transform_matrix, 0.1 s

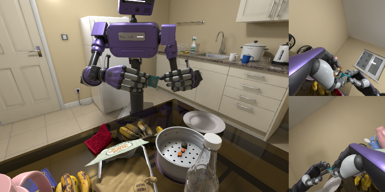R 786 236 1021, -27 92 -27, 86 36 37, 0, tips 26 67 219, 37 91 221, 7 88 219, -22 88 213, -48 92 191. L 738 353 1016, 41 -91 -6, -85 -36 -38, 58, tips 27 -40 218, 37 -124 219, 7 -124 220, -22 -125 213, -48 -129 191. Camera 1572 363 1272, -89 -15 -42, -17 99 0
right matrix: -0.438 0.857 -0.271 0.786 0.128 0.358 0.925 0.236 0.890 0.370 -0.267 1.021; gripper: 0.000; thumb: 0.026 0.067 0.219; index: 0.037 0.091 0.221; middle: 0.007 0.088 0.219; ring: -0.022 0.088 0.213; little: -0.048 0.092 0.191
left matrix: -0.320 -0.854 0.410 0.738 -0.209 -0.358 -0.910 0.353 0.924 -0.377 -0.064 1.016; gripper: 0.058; thumb: 0.027 -0.040 0.218; index: 0.037 -0.124 0.219; middle: 0.007 -0.124 0.220; ring: -0.022 -0.125 0.213; little: -0.048 -0.129 0.191

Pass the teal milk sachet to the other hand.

right matrix: -0.438 0.857 -0.271 0.786 0.128 0.358 0.925 0.235 0.890 0.370 -0.266 1.020; thumb: 0.027 0.079 0.216; index: 0.036 0.083 0.218; middle: 0.007 0.086 0.219
left matrix: -0.320 -0.854 0.409 0.750 -0.207 -0.358 -0.910 0.330 0.924 -0.376 -0.062 1.007; gripper: 0.049; thumb: 0.026 -0.044 0.218; index: 0.037 -0.121 0.219; middle: 0.007 -0.118 0.219; ring: -0.022 -0.121 0.213; little: -0.048 -0.125 0.191
